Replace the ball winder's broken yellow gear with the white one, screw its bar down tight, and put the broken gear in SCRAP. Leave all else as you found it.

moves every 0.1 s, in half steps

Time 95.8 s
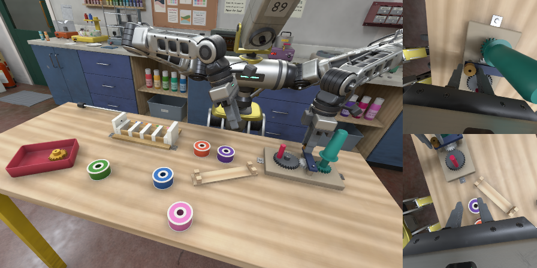C534 R530569365541590484464500407034e448522415 L589589365500600500462500408026e651515397

L502500502500610500500e513528492
L500500500500612500500
L500500498500612500500
L500500498500610500500
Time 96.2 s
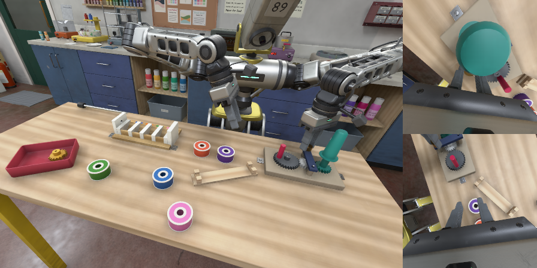C534 R530569365541590484464500407034e448522415 L590589365500600500406500466026e653520396

L500500498500610500500
L500500498500604500500e507520493
L498500498500566500500
L498500498500516500510
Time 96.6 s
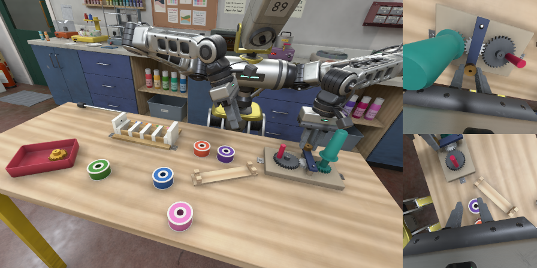C534 R530569365541590484464500407034e448522415 L590589365500600500403500525031e655524395

L496500498500458500500
L498500500500412500500
L500500500500392500500
L498500500500388500500e494486503
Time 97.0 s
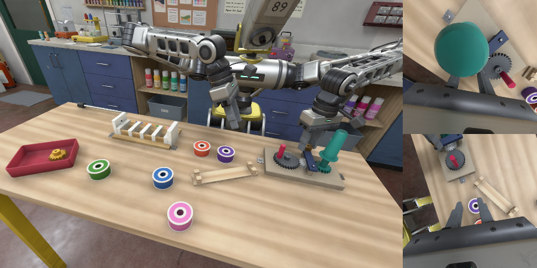C534 R530569365541590484464500407034e447522415 L590589365500600500407500462036e653521396

L498500500500388500500
L498500498500388500500
L500498498500388500500
L500500500500396500500
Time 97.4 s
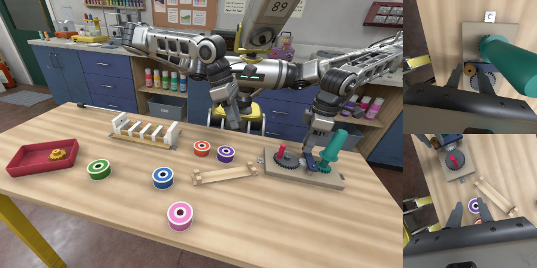C534 R530569365541590485464500407034e448522415 L589588364500600500466500406036e651517397

L500500500500436500500
L500500500500486500464
L500500500500544500500
L500500500500588500500
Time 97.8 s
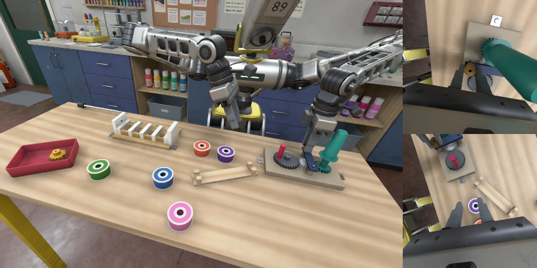C534 R530569365541590484464500407034e448522415 L589588364500600500462500408026e651515397

L500500500500608500500e513526492
L500500500500610500500
L500500500500612500500
L500500498500612500500
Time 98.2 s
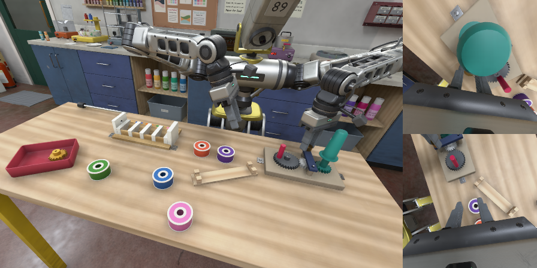C534 R530569365541590484464500407034e448522415 L590589365500600500406500466026e653520396

L500500498500612500500
L500500498500604500500e505522493
L498500498500564500500
L498500498500516500510
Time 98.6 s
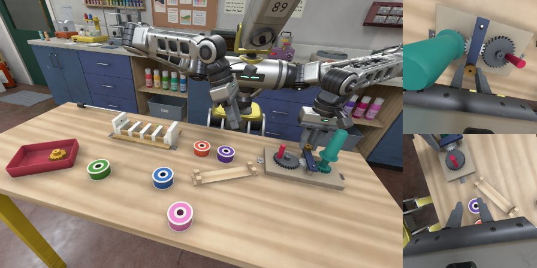C534 R530569365541590484464500407034e448522415 L590589365500600500403500524026e655524395

L496500498500458500509
L498500500500412498500
L500500500500392500500
L498500500500388500500e494486503
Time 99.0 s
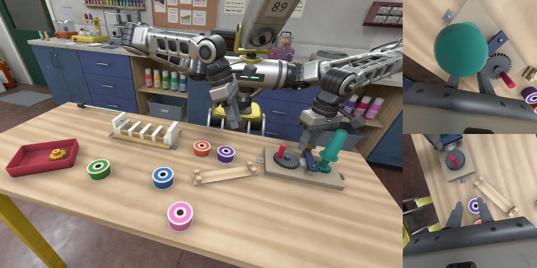C534 R530569365541590484464500407034e447522415 L589589365500600500408500462036e653521396

L498500500500388500500
L498500500500388500500
L500500500500390500500
L500500498500398500500
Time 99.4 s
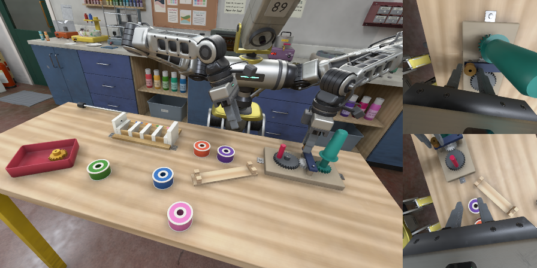C534 R530569365541590484464500407034e448522415 L589589364500600500466500406035e651517397

L500500498500434500500
L500500500500484500465
L500500502500544500500
L500500500500588500500e513524492
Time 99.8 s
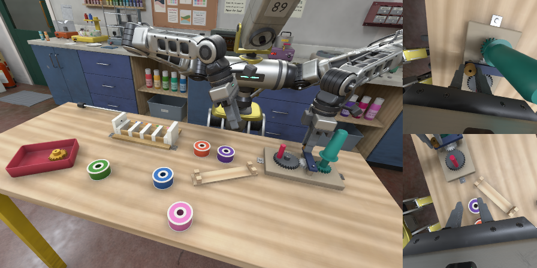C534 R530569365541590484464500407034e448522415 L589589364500600500462500408026e651516397

L500500500500608500500
L500500500500612500500
L500500500500612500500
L500500500500612500500
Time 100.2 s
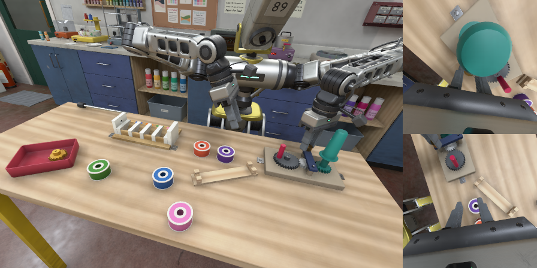C534 R530569365541590484464500407034e448522415 L590589365500600500406500466026e653520396

L500500498500612500500e507522493
L500500498500604500500
L498500498500564500500
L498500498500516500510e496494499
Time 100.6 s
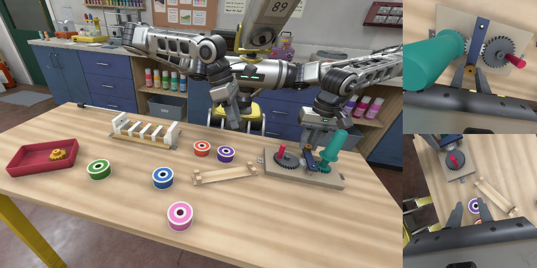C534 R530569365541590484464500407034e448522415 L590589365500600500403500524027e655524395

L496500498500458500500
L498500500500412500500
L500500500500392500500
L500500500500390500500
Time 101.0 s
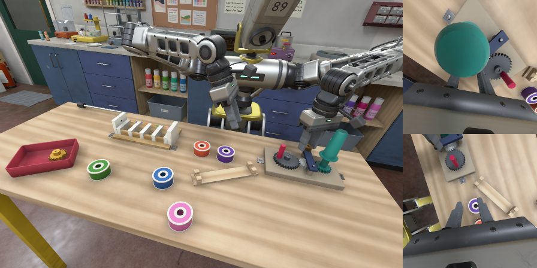C534 R530569365541590484464500407034e447522415 L589589365500600500408500462036e653520396

L498500500500388500500e489484505
L498500500500388500500
L498500500500388500500
L500500498500396500500
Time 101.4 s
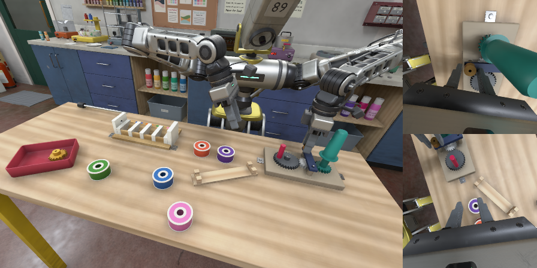C534 R530569365541590484464500407034e448522415 L589589364500600500466500406036e651515398

L500500498500436500500
L500500500500486500464
L500500502500544500500
L500500502500588500500
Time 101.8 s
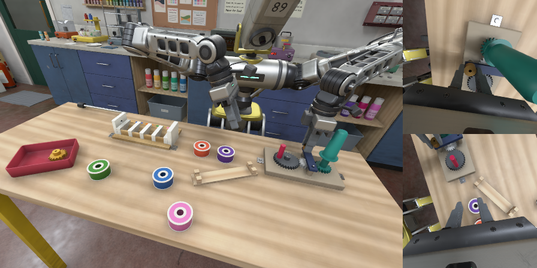C534 R530569365541590484464500407034e448522415 L589589365500600500462500408026e650514398

L500500500500608500500
L500500500500610500500
L500500500500610500500e511526491
L500500500500612500500
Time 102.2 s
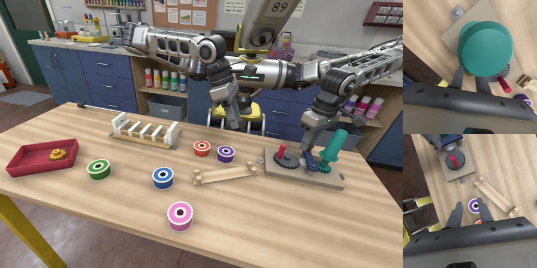C534 R530569365541590484464500407034e448522415 L590589365500600500406500466026e653519397

L500500498500612500500
L500500498500604500500
L498500498500566500500
L498500498500516500510
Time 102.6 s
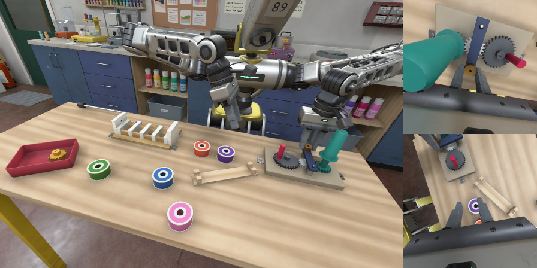C534 R530569365541590484464500407034e448522415 L590589365500600500403500525026e654522396

L496500498500456500500e496498498
L496500498500410500500
L498500500500392500500
L498500502500390500500
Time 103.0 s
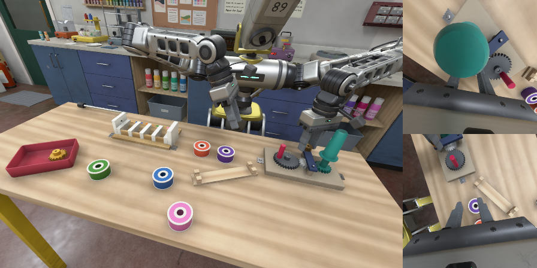C534 R530569365541590484464500407034e447522415 L589589365500600500408500462036e653520396

L498500500500390500500
L500500498500388500500e491484505
L500500498500388500500
L500500500500396500500
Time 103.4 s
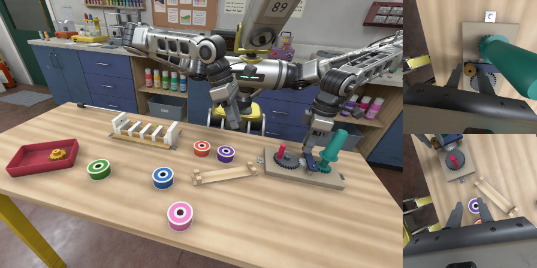C534 R530569365541590485464500407034e448522415 L589589364500600500466500406036e651516397

L498498500500436500500
L500500500500478500500
hold
hold
hold
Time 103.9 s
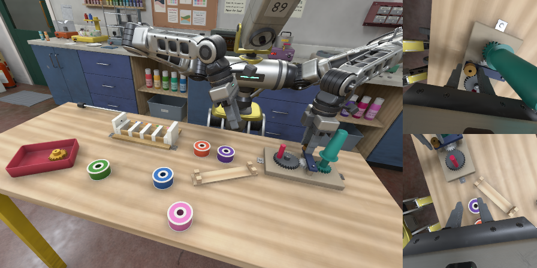C534 R530569365541590484464500407034e448522415 L589589364500600500484500401036e650514398

L500500500500546500465
L500500502502592500500
L502500502502610500500
L502500500500612500500
